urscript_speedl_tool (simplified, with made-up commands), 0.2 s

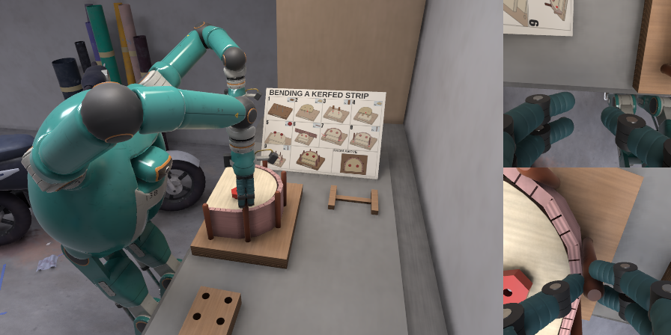R -47 553 729, -2 100 -3, 11 -3 -99, 4, tips 0 -10 145, 12 10 146, -12 14 146. L -72 539 1122, 0 100 0, -24 0 -97, 21, tips 0 20 146, 12 -18 147, -12 -18 147. Base. Camera 739, -3 53 85, 100 6 0

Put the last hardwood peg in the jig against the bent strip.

right: speedl(in_tool([0.000, 0.001, 0.007, 0.00, 0.00, 0.00]), a=5)
right: rq_move(255)
right: set_thumb([0.000, 0.000, 0.000])
right: set_index([0.000, 0.000, 0.000])
right: set_middle([0.000, 0.000, 0.000])
left: speedl(in_tool([0.000, 0.000, 0.000, 0.00, 0.00, 0.00]), a=5)
left: rq_move(213)
left: set_thumb([0.000, 0.000, 0.000])
left: set_index([0.000, 0.000, 0.000])
left: set_middle([0.000, 0.000, 0.000])
set_base([0.000, 0.000, 0.00])
